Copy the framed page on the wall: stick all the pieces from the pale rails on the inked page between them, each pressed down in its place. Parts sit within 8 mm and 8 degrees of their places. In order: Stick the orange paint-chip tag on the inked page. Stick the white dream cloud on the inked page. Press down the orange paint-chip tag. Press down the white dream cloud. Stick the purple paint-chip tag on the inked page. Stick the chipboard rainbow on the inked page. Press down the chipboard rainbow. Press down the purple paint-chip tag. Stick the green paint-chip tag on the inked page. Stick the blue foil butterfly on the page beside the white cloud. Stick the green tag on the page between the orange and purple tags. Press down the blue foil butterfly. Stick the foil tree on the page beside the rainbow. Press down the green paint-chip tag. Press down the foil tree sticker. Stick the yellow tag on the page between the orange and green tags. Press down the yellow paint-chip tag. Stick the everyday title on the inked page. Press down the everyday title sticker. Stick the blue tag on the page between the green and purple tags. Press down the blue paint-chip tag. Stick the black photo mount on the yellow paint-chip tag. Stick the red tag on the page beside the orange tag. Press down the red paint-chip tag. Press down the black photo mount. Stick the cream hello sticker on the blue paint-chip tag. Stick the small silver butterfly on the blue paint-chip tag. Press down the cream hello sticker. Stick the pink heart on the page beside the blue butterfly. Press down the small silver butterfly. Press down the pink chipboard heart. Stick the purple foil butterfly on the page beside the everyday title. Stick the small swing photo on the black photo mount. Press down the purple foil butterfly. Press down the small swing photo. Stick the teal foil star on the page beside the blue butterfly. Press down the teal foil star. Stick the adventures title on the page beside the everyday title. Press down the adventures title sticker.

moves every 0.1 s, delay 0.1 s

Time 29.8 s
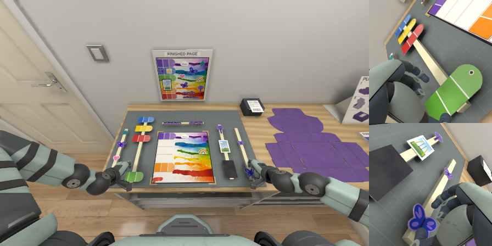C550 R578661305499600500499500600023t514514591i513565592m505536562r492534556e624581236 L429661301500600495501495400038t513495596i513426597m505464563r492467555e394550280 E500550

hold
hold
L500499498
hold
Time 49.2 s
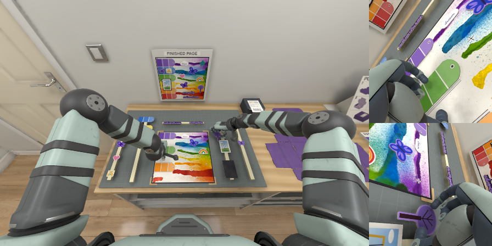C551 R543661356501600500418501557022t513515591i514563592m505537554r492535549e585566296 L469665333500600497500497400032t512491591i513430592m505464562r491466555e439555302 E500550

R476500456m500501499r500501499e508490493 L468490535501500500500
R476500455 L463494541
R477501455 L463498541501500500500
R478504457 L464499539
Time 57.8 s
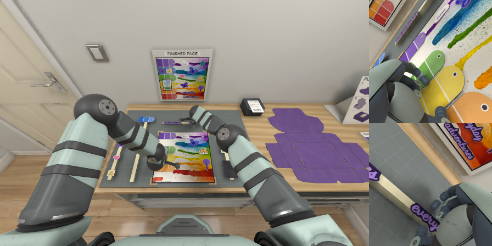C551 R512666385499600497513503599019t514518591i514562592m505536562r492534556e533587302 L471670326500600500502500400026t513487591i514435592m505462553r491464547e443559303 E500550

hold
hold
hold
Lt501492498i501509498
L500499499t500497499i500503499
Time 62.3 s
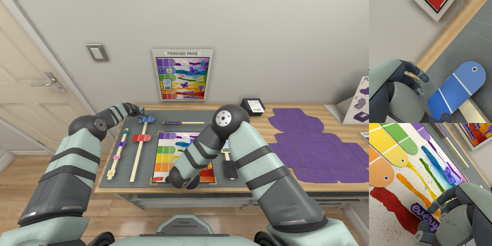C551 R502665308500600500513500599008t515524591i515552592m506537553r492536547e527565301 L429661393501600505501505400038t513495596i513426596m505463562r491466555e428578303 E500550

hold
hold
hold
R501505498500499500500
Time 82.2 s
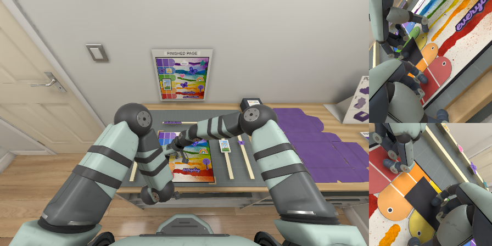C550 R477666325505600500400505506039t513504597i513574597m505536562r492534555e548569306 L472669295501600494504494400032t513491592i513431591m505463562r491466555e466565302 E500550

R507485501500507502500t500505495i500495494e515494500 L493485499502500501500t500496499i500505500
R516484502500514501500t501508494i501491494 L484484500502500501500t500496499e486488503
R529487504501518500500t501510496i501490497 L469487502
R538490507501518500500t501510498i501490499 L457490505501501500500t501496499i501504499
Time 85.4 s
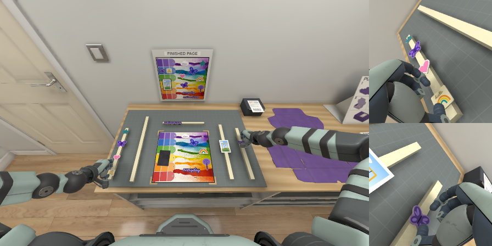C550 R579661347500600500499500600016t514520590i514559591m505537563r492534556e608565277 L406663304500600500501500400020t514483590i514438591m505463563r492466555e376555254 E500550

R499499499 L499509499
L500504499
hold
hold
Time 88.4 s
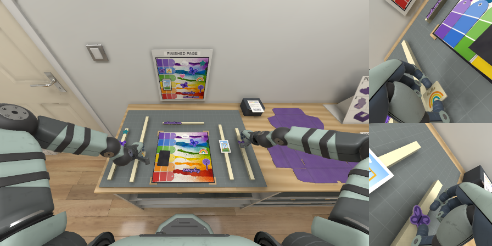C551 R579661347500600500500500600016t514520590i514559591m505537563r492534556e608565277 L443662329499600500501500400015t514479591i515442592m505462553r492465548e405555291 E500550

L546500530
L544503529
L542506528
L533508521
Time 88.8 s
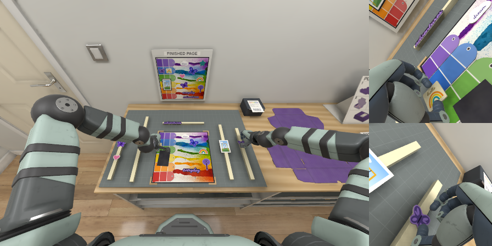C551 R578661347500600500500500600016t514520590i514559591m505537563r492534556e607565277 L463663343500600500501500400015t514479591i515442592m505462553r492465548e426558301 E500550

L521507513
L509504507
hold
hold
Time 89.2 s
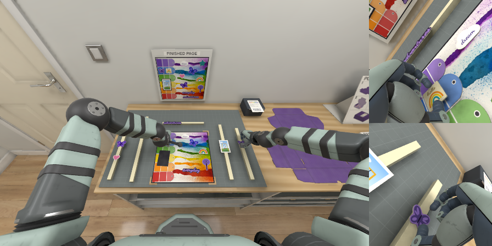C551 R578661347500600500500500600016t514520590i514559591m505537563r492534556e607565277 L474666350500600500501500400015t514479591i515442592m505462553r492465548e436563304 E500550

hold
hold
hold
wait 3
R498505499 L499504499500501500500t500491496r500499499
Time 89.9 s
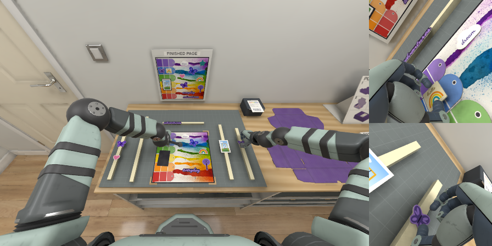C551 R578661347500600500500500600016t514520590i514559591m505537563r492534556e607565277 L474666350500600500501500400015t514479591i515442592m505462553r492465548e436563304 E500550

R497510499501500499500 L500509499
R498511500 L500510499
R499508500 L499508500
R499504499 L499504499
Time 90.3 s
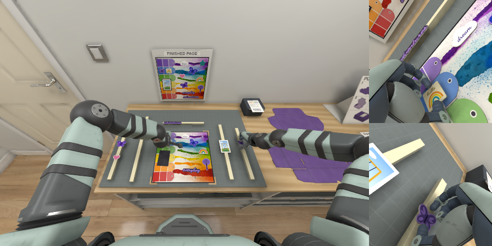C551 R578665347500600500500500600016t514520590i514559591m505537563r492534556e606567279 L474669350500600500500500400015t514479591i515442592m505462553r492464547e437565304 E500550

R499501498
hold
Rt501501500i500501501 Lt500493498i501507498
Rt501505500 Lt500498499i500502499
Rt501508500 L499500499t500501500i500499500
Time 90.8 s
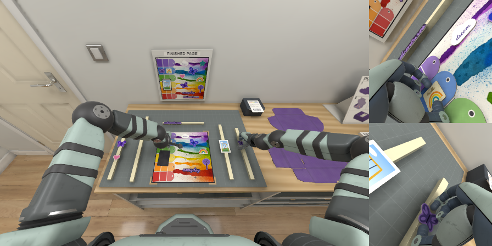C550 R578666347500600501500499600015t514520590i514560591m505537563r492534556e606568279 L474670351500600501500501400015t514479591i515442591m505462553r492464547e437566305 E500550

Rt500504500i500499500
Rt500502499i500496499m500500498r500500498 Lt500502500i500499500
Rt500502498i501494498m500500497 Lt500502500i500498500
Rt500503498r500500497 Lt500504500i500496500
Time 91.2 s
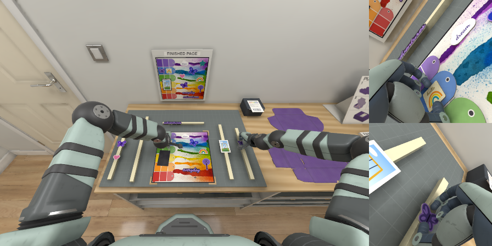C550 R578666347500600501500499600013t514522591i514560591m505537562r492534555e606568279 L474670351500600500500500400016t514481590i515441591m505462553r492464547e437566305 E500550

Rt501505498i501494498m500500497
R499501498 Li499496501
Rt500507498i501493498m500500497r500500498 Lt499502501
L499499499499500500500
Rt500508498i501492498m500500497r500500498 L499496498497500500500t499500500
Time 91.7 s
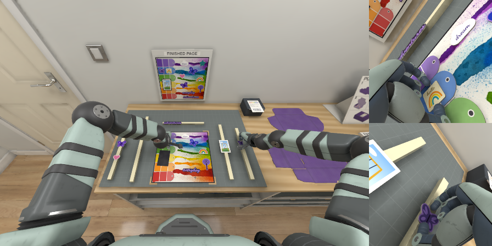C551 R578666347500600501500499600014t514522590i514559591m505537558r492534552e606568279 L474670350500600500500500400022t513484590i514438591m505462553r492464547e437566305 E500550

Rt501509497i502491497r500500498 L499493496495500500500t500499500
L500493491493500500500i500501500m500501503r500501502e493495498
R499500498m500500498r500501498 L500496486493500499500t501499500m500501506r500502505e494497499
R499497498 L499503489m500502506r500502505
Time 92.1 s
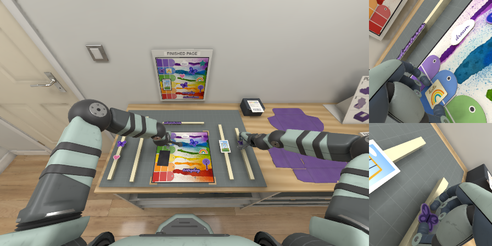C551 R578666347500600501500499600013t514522590i515559591m505537555r492534550e606568279 L474668348500600493500493400022t513484591i514437592m505462553r492464547e436564304 E500550

R497492498 L499507495499500500500m500500505r500501505
R490488499m500501499r500501499 L500507498m500500504r500501504
R480487500 Li499500501
R465491501e486496514 L499497497502501500500
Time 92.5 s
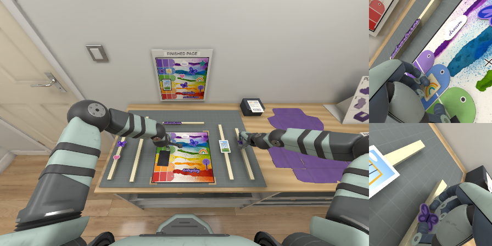C551 R575663347500600501500499600014t515522590i515559591m505538553r492535548e605565280 L474669346500600490500490400020t514483591i514439590m505464561r492466554e435565304 E500550

R453495501e477499523 L498491497505502500500i499499502
R446498500e470501528 L491486497505506500500
R444499500 L481484494502511499500
R445499500 L466487488501513499500i500500499m500500501
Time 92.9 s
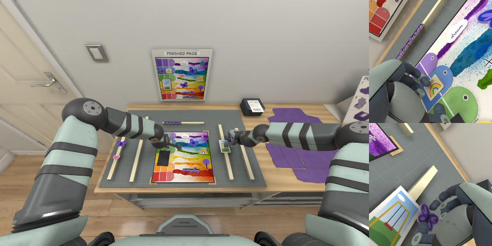C551 R558661347500600500500500600014t515522590i515559591m505538553r492536548e597565287 L472666345499600495496495400020t514483591i513437592m505464562r492467555e432561303 E500550

R445498500 L454490484501514500500r500500501
R446499500 L449494482501514499500
R446499501 L448498482501514499500e445498472
R447499501 L448499482501514500500e449503469
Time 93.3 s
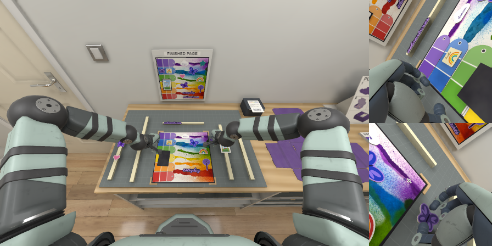C551 R534661348500600500500500600014t515522590i515559591m505538553r492536548e580565299 L455662339500600496476496403020t514484591i514438591m505464562r492467555e413555295 E500550

R448499501 L448499483501514500500e454503466
R448499500 L448499483502515500500e460504465
R448499500 L448500483502515500500e468503467
R447499500 L448500482501514500500e474502469
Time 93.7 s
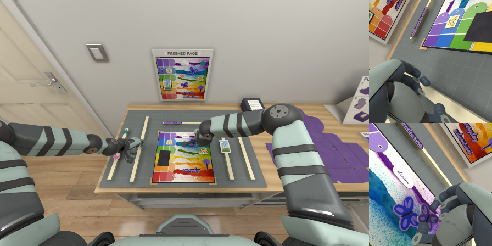C551 R511661348501600500500500600014t515522590i515559591m505538553r492536548e560568304 L432662332500600498456498410021t514484591i514437591m505464563r492467556e392556280 E500550

R447499501 L450499483501514500500e479503472
R448500501 L461499487501514500500e486503480
R449500501 L473499490501513500500
R449503500 L487499494500508500500
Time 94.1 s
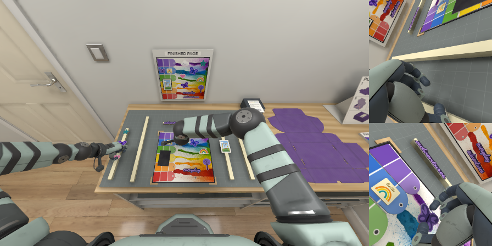C551 R488661349501600500500500600014t515522590i515559591m505538553r492536548e539573305 L412662325500600500438500422021t514484591i514437591m505464563r492467556e383557268 E500550

R452506500
R463508500e462524483 L502499499500500501500
R475507500e478524487
R489505500e488517492
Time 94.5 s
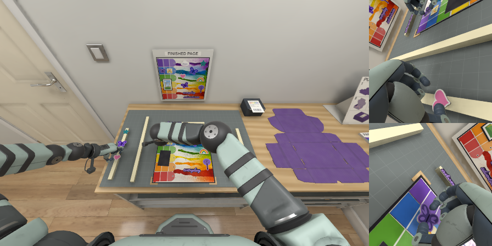C551 R467664349501600500499500600014t515522590i515559591m505538553r492536548e519581298 L408662324500600500432500426021t514484591i514437591m505464563r492467556e382557266 E500550

hold
hold
hold
L500499499
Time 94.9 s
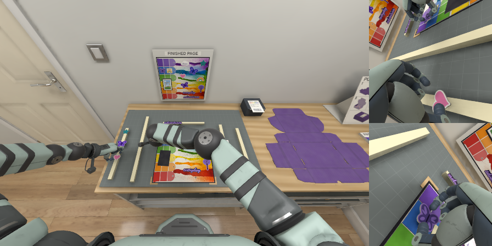C551 R464665349500600500500500600014t515522590i515559591m505538553r492536548e516584296 L408662324500600500432500426021t514484591i514437591m505464563r492467556e382557266 E500550

hold
R502499499 L501499499
R503498498 L502499499
hold
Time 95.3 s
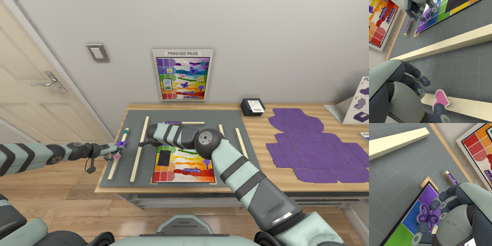C551 R464665350500600500500500600014t515522590i515559591m505538553r492536548e517584296 L408662324500600500433500426021t514484591i514437591m505464563r492467556e382557266 E500550

R502499499
hold
hold
R501504498500501500500 L500505498501500499500
R502509498500502500500e496513496 L500511498503501498500
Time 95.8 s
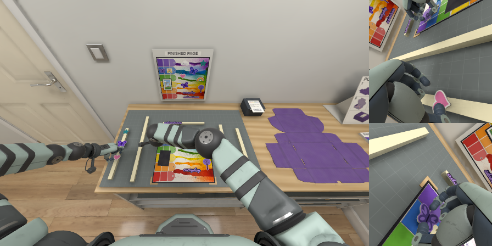C551 R464665349500600500500500600014t515522590i515559591m505538553r492536548e517584297 L409662324500600500433500426021t514484591i514437591m505464563r492467556e382557266 E500550

R501510498e497513496 L500512498502501498500
R502508499e498510497 L500508499
L501504499
hold
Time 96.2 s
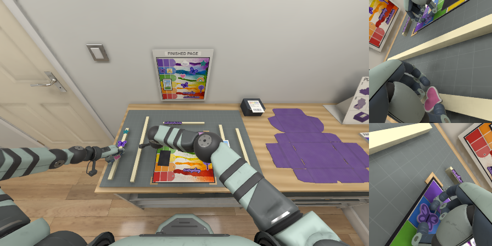C551 R464669349500600500501500600014t515522590i515559591m505538553r492536548e517589296 L408667324503600502432503427020t514484590i514437591m505464563r492467556e382562267 E500550

hold
Rt501507497i500493498r500500499 Lt500499500i500502500
Rt500502499i500498499r500500499 Lt501495500i501505500
Rt500499500i500501500r500500501
Rr500500501 Lt501496501i500502500
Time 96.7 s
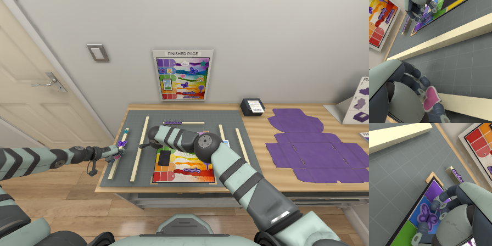C550 R464669350500600500501500600014t515522590i515559591m505538553r492536547e517589296 L408667324502600502432503427019t513483590i514440591m505464563r492467556e382562268 E500550

R501499499t500499500i500502500 Li500499500
Rt500498500 Lt501497501
Rt499495500i499504500m500500501
Ri499502500m500499504r500499504 Lt501497501
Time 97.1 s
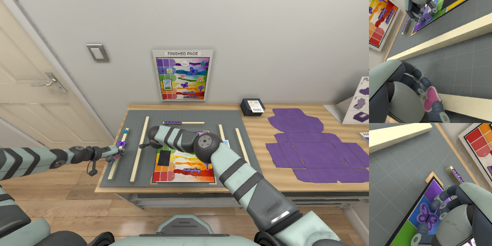C550 R464669350500600500501500600017t515520590i515561591m505538553r492536548e516589296 L408667324502600502432503427016t514480590i514440592m505464563r492467556e382562268 E500550

Rm500499504 Lt501496501
Rm500499503 Lt500498500i500504499m500500499r500500499
Lt501494498i501508497m500500497r500500498
Rm500500502r500499501 Lt501491497i502510496r500500497
Ri500500501m500500502 Lm500500497
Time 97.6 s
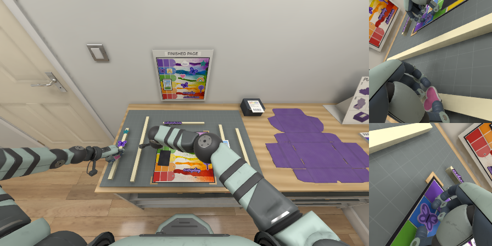C550 R464669350500600500501500600020t514516590i514562591m505537557r492535552e516589296 L408667324502600502432503427015t514480590i514440591m505464561r492467554e382562268 E500550

Rr500500501 Lm500500497r500500498
R502499498499499500500i500501501 Lr500500498
R502495498497493500500 Lm500500497r500500498
R502492496495487500500 Lr500500498
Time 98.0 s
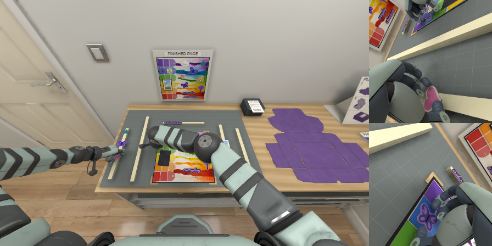C550 R464669349500600500501500600021t514516590i514563591m505537559r492534553e517589296 L408667324502600502432503427015t514480590i515441591m505464558r492466552e382562268 E500550

R503493491494485500500m500500501r500500501
R504496486494486500500m500500502 Lm500500498r500500498
R503502489496491500500m500500503r500499502 L502496498
R502507496 L503492499
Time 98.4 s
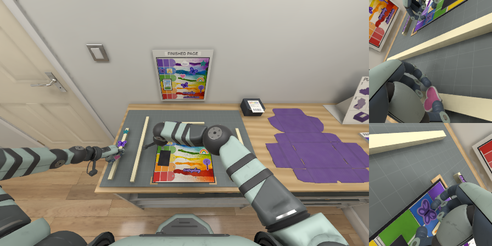C550 R465667346502600492480509598021t514516590i514563592m505537560r492534554e524584300 L408667324502600502432503427015t514480590i515441591m505464555r492466550e382562268 E500550

R501506498r500500501 L509489501t501490497m500499499r500499499
R501503498 L519488502
R501497497502500501500i499501501 L534491505
R502490497504498501500t499498500i499503501 L547495508
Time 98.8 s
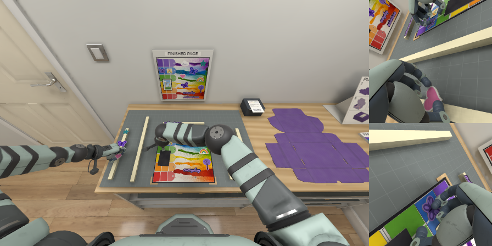C550 R465668345502600491478509597020t514516590i514562590m505537562r492534555e525584300 L412663325503600502432503427015t514480591i515441591m505463554r492466548e382559268 E500550

R509485499504492501500t498494500i499506500 L552498509499500501500m500500499r500499499
R518484499502485501500t499492502i499508502 L553499509
R533484499501482501500t499491504i499509505e548482512 L554499508
R544485497500482501500t500494504e558483508 L552498508
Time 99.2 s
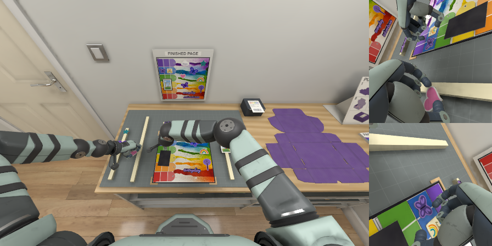C551 R469663344502600496466504594028t512511591i513568592m505537562r492534555e534579303 L434662329502600501432502427016t514480591i515441591m505463553r492465547e392556279 E500550

R551490496500481501500t500496504e560484504 L552498509
R552496497500481501500t500498502e557489498 L552499509500500500500e532504526
R552499497500482501500e555494493 L551500508499500501500e535505524
R552500497500482501500e552496489 L551499508
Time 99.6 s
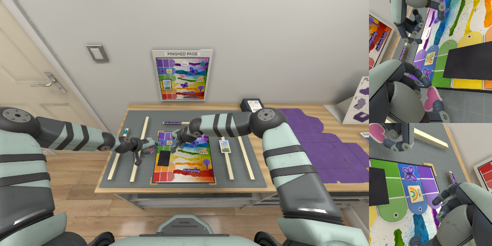C551 R489660344501600497441503581038t512505596i512574596m505537562r492534555e559572305 L456662333501600501432502427016t514480591i515441591m505463552r492465547e404557291 E500550

R552500497500481500500e547496486 L551499509
R552500497500481500500 L551500509
R552499497501481501500 L551504508500500500500
R552499497501481501500 L548507508
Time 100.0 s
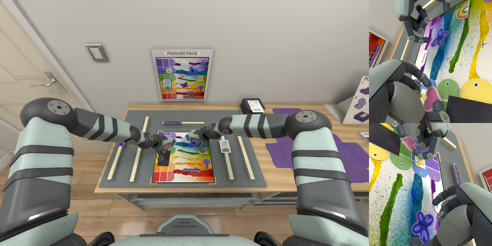C551 R512659343502600498421503561038t512504596i512574596m505537562r492534555e580569299 L478662337501600500432501427016t514480591i515441591m505463552r492465547e421559299 E500550

R552500497500481500500 L537509506
R552500497500482500500 L525508504499500500500
R551499497500482500500 L511504501
R548499497500481500500 L502501499
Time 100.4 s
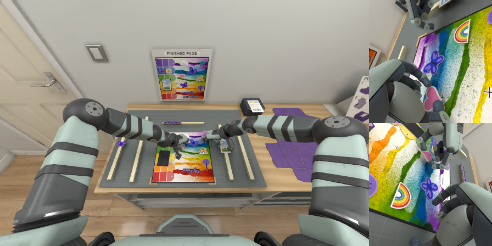C551 R535659342501600499407501536038t512504596i512574596m505537562r492534555e592567292 L495666341500600500432500427016t514480591i515441591m505463552r492465547e435563304 E500550

R537499498501481501500 L499499499501500500500
R526499498501483501500
R513499498500490500500
hold
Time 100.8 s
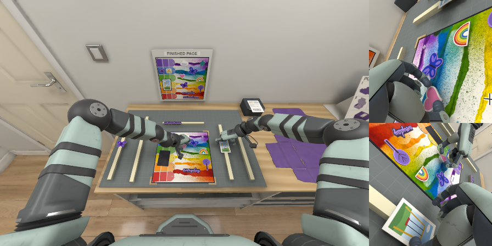C551 R552659342499600500400499509038t512504596i512574596m505537562r492534555e595566290 L496666341500600500432500427016t514480591i515441591m505463552r492465547e436564304 E500550

hold
hold
hold
L499500499
R497500499 L498500499
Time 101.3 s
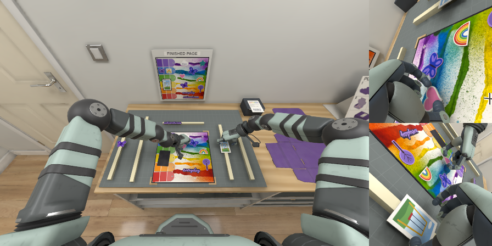C551 R553659342500600500400500506038t512504596i512574596m505537562r492534555e595566290 L496666341500600500432500427016t514480591i515441591m505463552r492465547e436564304 E500550

hold
L498499499
R498499499
hold
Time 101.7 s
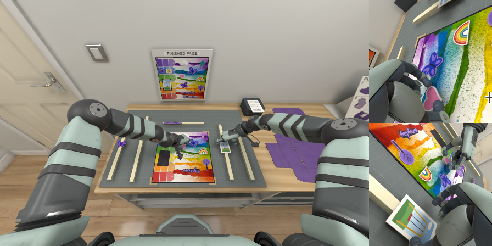C551 R553660342500600500400500507038t512504596i512574596m505537562r492534555e594566290 L496666341500600500432500427016t514480591i515441591m505463552r492465547e436564304 E500550

hold
R500504498 L499503499
R502511498500499500500 L499509499500501500500
R502514499e497515504 L499511498500502500500
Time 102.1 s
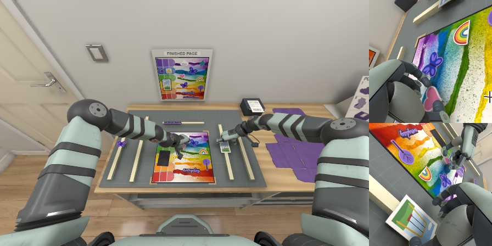C551 R553660342500600500400500507038t512504596i512574596m505537562r492534555e594567290 L495667341500600500432500427016t514480591i515441591m505463552r492465547e436564304 E500550

R500514499 L499509499i501508497r500499500
R499509499500512499500 L499504499t500496499i500504499
R499503499500527499500 Lt500501500i499500500r500501500
R500499498501539500500 Li500499500r500501500
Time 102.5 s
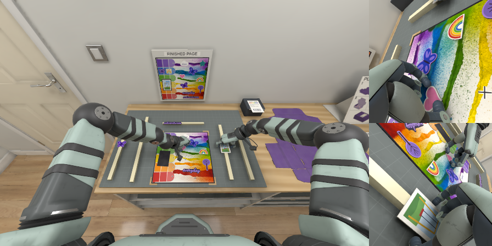C551 R553667342500600499401500512038t512504596i512574596m505537562r492534555e595572290 L495671341500600500431500428016t514480591i515441591m505463552r492464547e437567304 E500550

R499498499501546500500 Lt500501500
R499499499500549500500e516505484 L499497498498500502500t500502500i500498500
R499499500500549500500 L497493498497500503500t500503500i500497500
R500498500501533500500 L493492494496500504500t500504500i500497500
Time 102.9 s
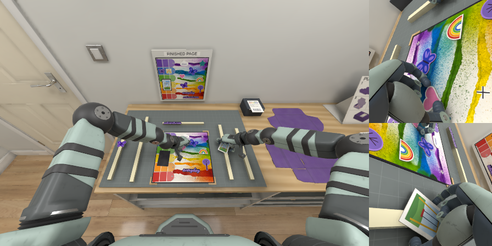C551 R553666342500600499430500571039t512504596i512575596m505537562r492534555e604572282 L495670341499600499431498428017t514481590i515439591m505463552r492465547e437566305 E500550

R500497500 L488494489496500504500m500501504r500501504
R500495499500496499500 L490501490497500503500t499502500i499499500m500502506
R499490499500487499500t500501499i500499499 L495507495m500501507r500501505
R499488499500482500500t501502500i501498500 L499508498m500500505r500500505
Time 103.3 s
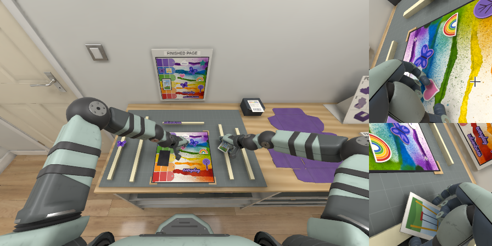C551 R553665342500600500450500587039t512504596i512575596m505537562r492534555e605572281 L492668337494600494431491428022t514484590i514436591m505464556r492466550e437562304 E500550

R500489499500481500500t501507500i501493500m500500499r500500499e501498499 L499505499m500499504
R503491503500485500500t500502498i500499498m500500501r500500501e499499501 L498499498501500499500r500500502e495502500
R506496507500491500500t500503500i500497499m500499500r500499500 L498492498503500497500i499499502e491500499
R507497510500494500500t500506500i500494499m500500498r500500498 L493487499503497497500i499499502e488493497
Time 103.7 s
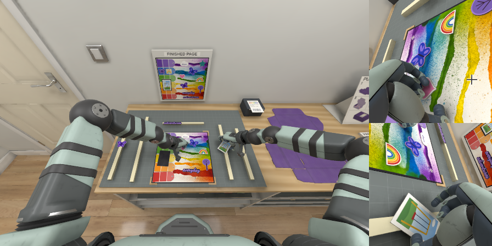C550 R554661342500600500430500572032t513509595i513570596m505537562r492534555e606571280 L491670337494600494431492428022t513484590i514437590m505464562r492466555e436564304 E500550

R508497510500495500500t500498499i500502500m500500501r499500500 L486484500502492499500i500500501e487489496
R506497506500496500500i500504499m500500501r500500501 L473486501501489500500
L460487503501489500500i500501499
L452492503500489499500
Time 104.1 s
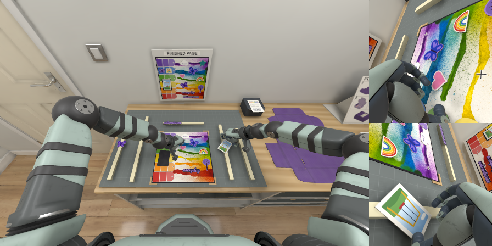C551 R557660346500600500424500565033t513508594i513571594m505536562r491534555e604570281 L483663338497600497440496420022t513484590i513436592m505463562r492466555e425558301 E500550

L449497503500489499500
L449499504501489500500
L451500504501489500500
L451500504501489500500
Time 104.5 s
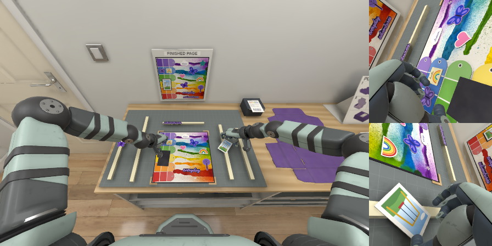C551 R558660346500600500424500565035t513507594i513572594m505536562r492533556e605570281 L464662339498600497453497412022t513484590i514437591m505463562r492466555e415556297 E500550

L449500504501489500500e470503484
L450499504500489500500e472503483
L449499504500489500500
L450500504501489500500
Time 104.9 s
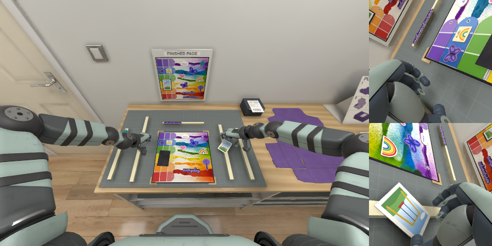C551 R557660346500600500424500565035t513507594i513572594m505536562r492533556e605570281 L442662341499600498469498405022t513484590i514437591m505463562r492466555e402557289 E500550

L450499504501489500500
L451499504501489500500
L451500504501489500500
L458500503501488500500
